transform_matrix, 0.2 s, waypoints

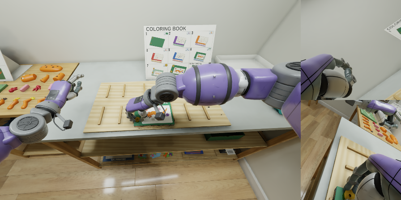R 428 37 41, -1 0 -100, 29 96 -1, 15, tips 15 32 124, 24 61 125, 6 63 125, -10 41 56. L 553 294 114, 75 -8 -66, -66 7 -75, 0, tips 33 -78 95, 29 -110 121, 5 -40 64, -10 -38 59. Base. Head -3 49. Camera 178 -4 458, 65 -4 -76, -6 -100 0
right matrix: -0.956 0.293 -0.009 0.428 0.293 0.956 -0.003 0.037 0.008 -0.005 -1.000 0.041; gripper: 0.015; thumb: 0.015 0.032 0.124; index: 0.024 0.061 0.125; middle: 0.006 0.063 0.125; ring: -0.010 0.041 0.056
left matrix: -0.105 -0.658 0.746 0.553 -0.994 0.071 -0.077 0.294 -0.003 -0.750 -0.662 0.114; gripper: 0.000; thumb: 0.033 -0.078 0.095; index: 0.029 -0.110 0.121; middle: 0.005 -0.040 0.064; ring: -0.010 -0.038 0.059
base: 0.000 0.000 0.000
head: -0.060 0.862

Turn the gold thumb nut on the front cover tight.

right matrix: -0.754 0.656 -0.001 0.429 0.656 0.754 -0.001 0.037 0.000 -0.001 -1.000 0.041; gripper: 0.001; thumb: 0.017 0.052 0.117; index: 0.022 0.050 0.121; middle: 0.006 0.051 0.120; ring: -0.010 0.042 0.056
left matrix: -0.104 -0.658 0.745 0.553 -0.995 0.071 -0.076 0.293 -0.003 -0.749 -0.662 0.114; thumb: 0.032 -0.078 0.095
head: -0.062 0.862
